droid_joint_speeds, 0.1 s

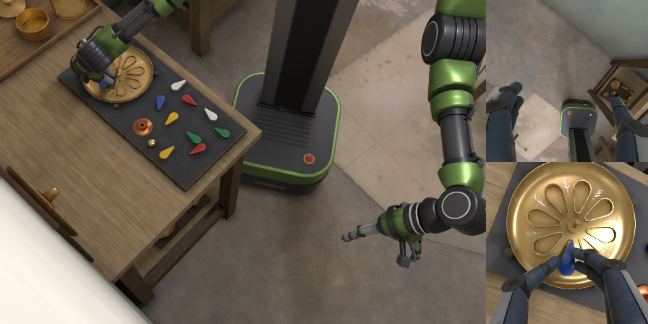R joints 47 15 48 -43 -53 -118, 319 -587 54, -26 10 -96, 3 100 10, 17, tips 0 -18 145, 12 14 146, -12 17 146. L joints 7 39 52 41 -91 81, 712 219 292, 9 0 -100, 0 -100 0, 126, tips 0 75 145, 12 -74 147, -12 -74 147. Torso joints 829. Base. Camera 1035 -88 1264, -42 -2 -91, -21 98 7

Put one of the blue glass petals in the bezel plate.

[-0.02, 0.17, -0.37, -0.11, 0.05, 0.18, 0.98, 0.000, 0.000, 0.000, 0.000, 0.000, 0.000, 0.000, 0.000, 0.000, 0.00, 0.00, 0.00, 0.00, 0.00, 0.00, 0.00, 0.000, 0.000, 0.000, 0.000, 0.000, 0.000, 0.000, 0.000, 0.000, 0.000, 0.000, 0.000, 0.00]
